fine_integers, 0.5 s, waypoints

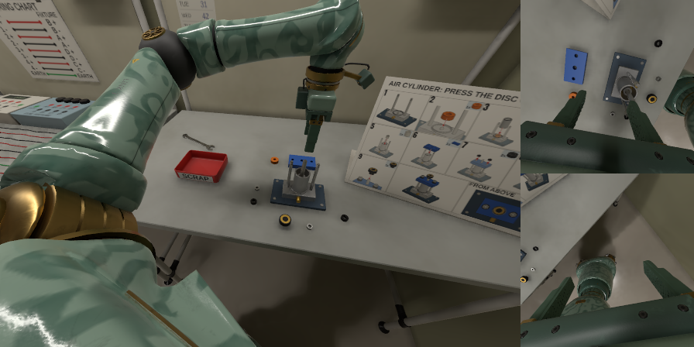R 464 -227 263, 0 0 -100, 0 -100 0, 110. L 537 210 162, 0 1 -100, -85 -53 -1, 66. Base. Head 42 44. Camera 181 55 396, 54 48 -69, 67 -75 0
46393,-22726,26323,31413,-4,-77,11000,53733,21022,16232,-27393,15237,6,6555,0,0,0,7286,7646

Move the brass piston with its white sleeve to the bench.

46398,-22699,26364,31414,-4,-21,11000,49463,18835,12299,-27407,15227,209,6555,21,2,-7,7283,7645
